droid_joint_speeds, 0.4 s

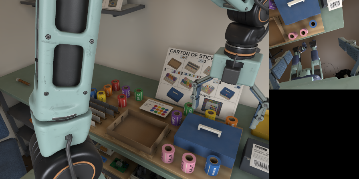R joints 24 8 -5 111 1 61 -29, 386 -196 309, 0 0 -100, 0 -100 0, 138. Torso joints 381. Base. Camera -92 -245 664, 69 49 -53, 57 -82 -3

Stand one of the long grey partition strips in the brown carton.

[0.01, 0.00, 0.00, 0.00, 0.00, 0.00, -0.01, 0.00, 0.000, 0.024, 0.116, 0.000]
